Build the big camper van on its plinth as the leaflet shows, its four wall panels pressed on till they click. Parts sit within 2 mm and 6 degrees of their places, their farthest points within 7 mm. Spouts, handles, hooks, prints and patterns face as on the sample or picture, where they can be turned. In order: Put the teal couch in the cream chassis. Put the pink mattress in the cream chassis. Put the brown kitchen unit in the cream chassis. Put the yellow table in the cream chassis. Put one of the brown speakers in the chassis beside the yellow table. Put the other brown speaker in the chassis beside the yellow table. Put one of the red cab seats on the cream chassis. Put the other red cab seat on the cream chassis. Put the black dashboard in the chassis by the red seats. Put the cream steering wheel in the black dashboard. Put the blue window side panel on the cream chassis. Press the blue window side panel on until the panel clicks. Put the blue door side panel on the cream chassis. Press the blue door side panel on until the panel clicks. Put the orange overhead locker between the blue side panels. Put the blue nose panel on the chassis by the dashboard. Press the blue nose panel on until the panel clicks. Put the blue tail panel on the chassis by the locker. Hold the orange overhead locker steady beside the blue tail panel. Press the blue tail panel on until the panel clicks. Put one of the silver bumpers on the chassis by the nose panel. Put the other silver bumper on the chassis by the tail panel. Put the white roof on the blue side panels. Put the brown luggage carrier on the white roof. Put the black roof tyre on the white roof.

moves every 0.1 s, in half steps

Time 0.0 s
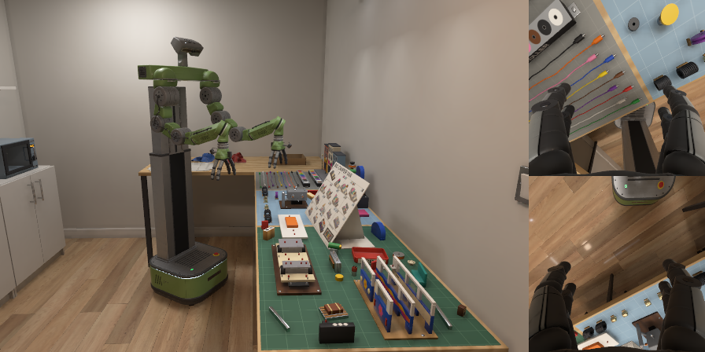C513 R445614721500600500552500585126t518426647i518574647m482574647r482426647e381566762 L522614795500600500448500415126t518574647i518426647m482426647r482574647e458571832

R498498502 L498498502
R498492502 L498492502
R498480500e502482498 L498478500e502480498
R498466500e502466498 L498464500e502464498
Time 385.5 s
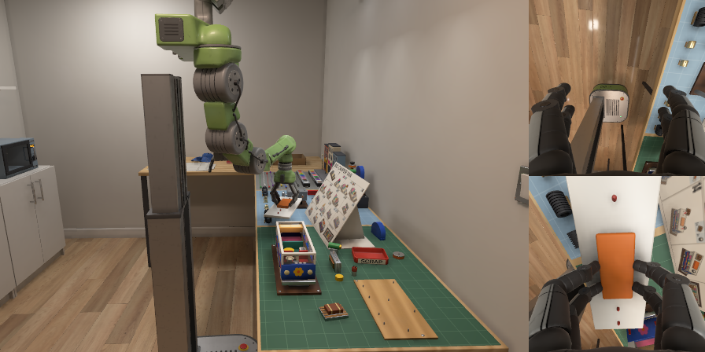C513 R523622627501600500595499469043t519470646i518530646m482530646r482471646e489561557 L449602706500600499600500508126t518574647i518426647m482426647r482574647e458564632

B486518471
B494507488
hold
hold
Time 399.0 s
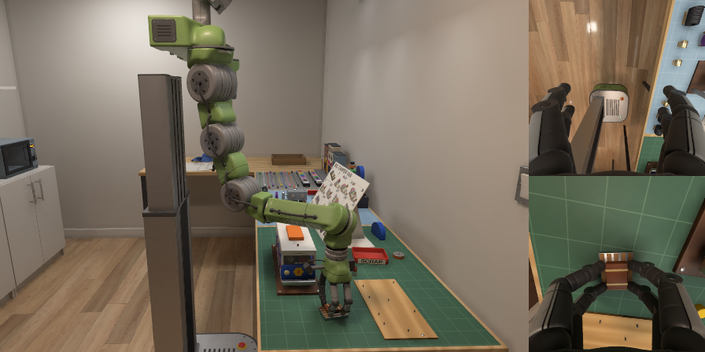C513 R549646469500600500478500598029t519477647i518523647m482523647r482477647e483577509 L452601708500600499600500505126t518574647i518426647m482426647r482574647e457564636

Rt500509497i500486495m500486495r500514495
Rt500508498i500488496m500488496r500512496
hold
hold
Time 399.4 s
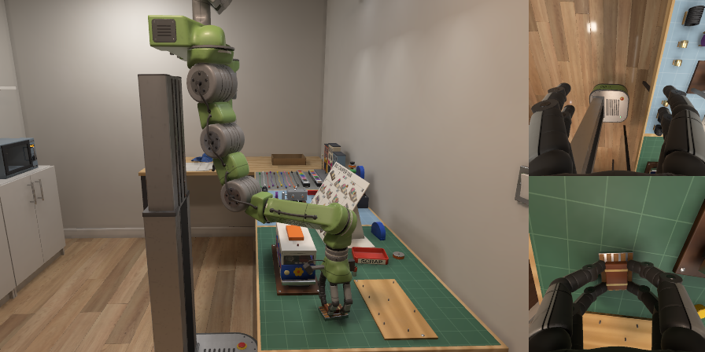C513 R549646469500600500478500598027t519478646i518521646m482521646r482478646e483577509 L452601707500600499600500505126t518574647i518426647m482426647r482574647e457564636

R498480500t500507498i500490497m500489497r500511497
R498456500500498500500t500506498m500490497r500510497
R498422500500488500500i500491497m500491497
R500394500500480500500r500509497
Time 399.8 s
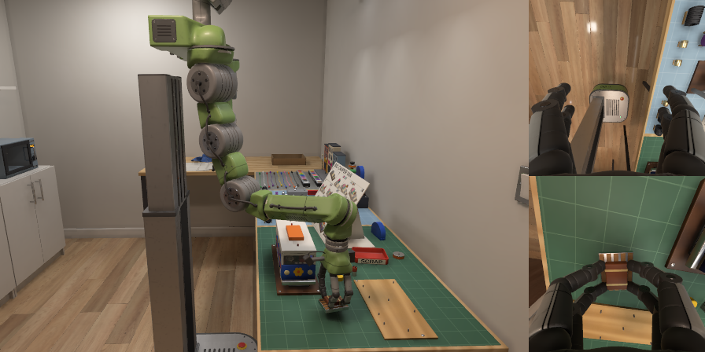C513 R548637469500600500475500597027t519478646i518521646m482521646r482478646e482577509 L452601707500600499600500505126t518574647i518426647m482426647r482574647e457564636

R500380500500474500500
R500380504502470502500r500510497
R507396522502470502500i500490497m500490497r500511497
R515410541500470502500t500507498i500489497m500489497
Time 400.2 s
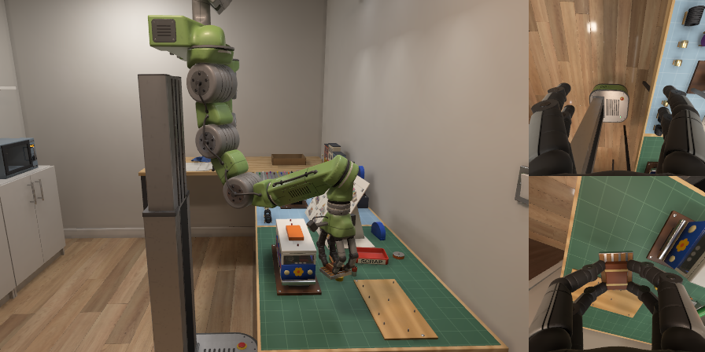C513 R549613471500600500456500590028t519478646i518521646m482522646r482478646e486574508 L452601707500600499600500505126t518574647i518426647m482426647r482574647e457564636

R522436569500466502500
R532464596502462500500
R537486612502460500500
R539494616502460500500
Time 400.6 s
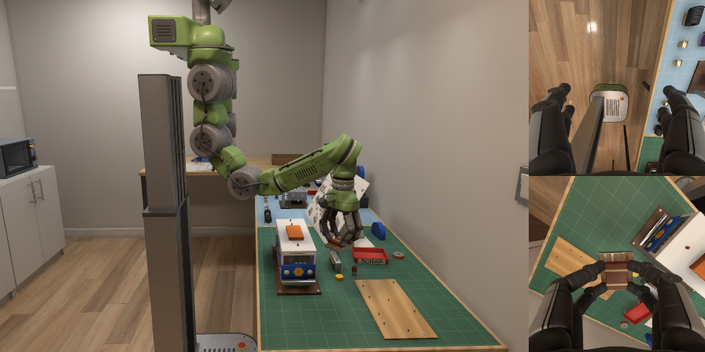C513 R556604490500600500433500575027t519478646i518521646m482521646r482478646e488569513 L452601708500600499600500505126t518574647i518426647m482426647r482574647e457564636

R537498616502460500500t500506498i500491497m500490497r500510497
R533500616502458500500
R513500615502458500500
R487498615502460500500
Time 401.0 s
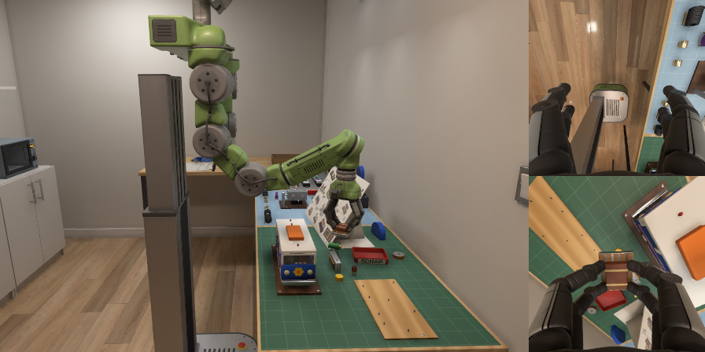C513 R562604515500600500414500551028t519478646i518521646m482521646r482478646e490568519 L453601708500600499600500505126t518574647i518426647m482426647r482574647e457564636

R456498609502460500500
R430498596502462498500t500507498i500490497m500489497r500511497
R413498587502464500500
R409498582502464500500
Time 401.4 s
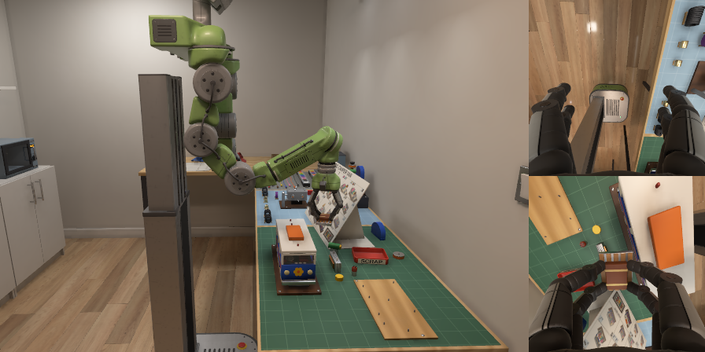C513 R549603537500600500403500525027t519478646i518521646m482521646r482478646e478569524 L452602708500600499600500505126t518574647i518426647m482426647r482574647e457564636

R409500580502468500500
R409502580502472502500
R420510569500476502500
R437522554502482502500
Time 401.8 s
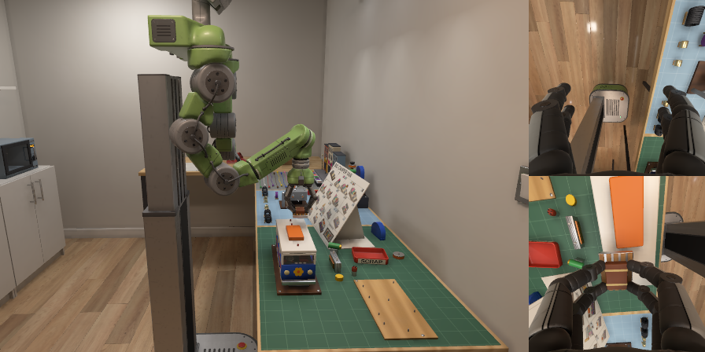C513 R531604554501600499400501503027t519478646i518521646m482521646r482478646e466569523 L452602708500600499600500505126t518574647i518426647m482426647r482574647e457564636

R460530532502490502500
R483528513502496502500t500506498m500490497r500510497
R498518500
hold
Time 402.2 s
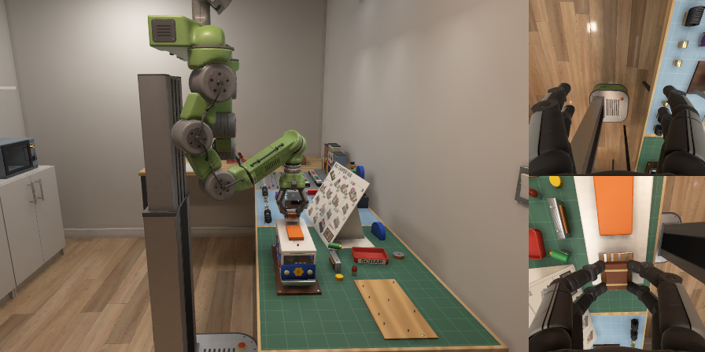C513 R526609558500600500400500498027t519478646i518521646m482521646r482478646e463573522 L452602708500600499600500505126t518574647i518426647m482426647r482574647e457564636

hold
R498500498
R498500498t500507498i500489497m500489497r500512497
hold
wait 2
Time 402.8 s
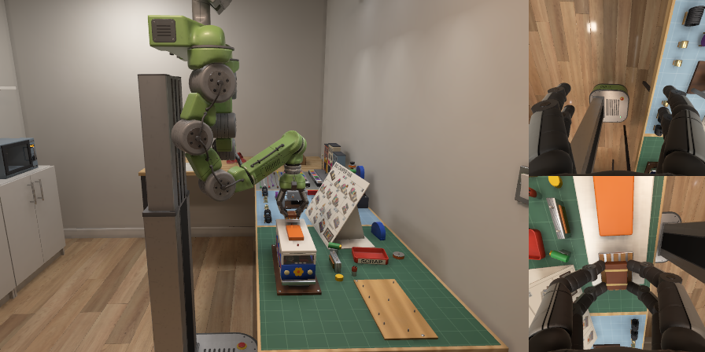C513 R526609558500600500400500498027t519478646i518521646m482521646r482478646e463573522 L452602708500600499600500505126t518574647i518426647m482426647r482574647e457564636

R500500496i500490497m500490497r500510497
Rt500506498i500491497m500491497
Ri500492497r500509497
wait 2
Ri500489497m500489497r500511497
Rt500508498i500488496m500488496r500512496
Rm500487496r500513496
hold
Rm500488496r500512496
Rt500506498i500490497m500489497r500511497
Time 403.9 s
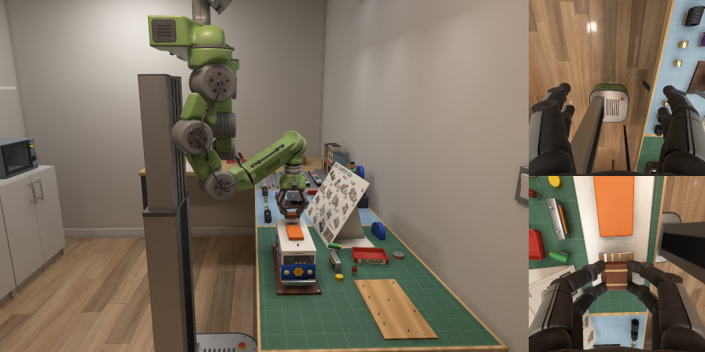C513 R526610558500600500400500498027t519478646i518521646m482521646r482478646e463573522 L452602708500600499600500505126t518574647i518426647m482426647r482574647e457564636

R498506496500498502500i500491497m500491497r500510497
R498512494t500505498r500509497
R498512494
R500512496t500506498m500490497r500510497
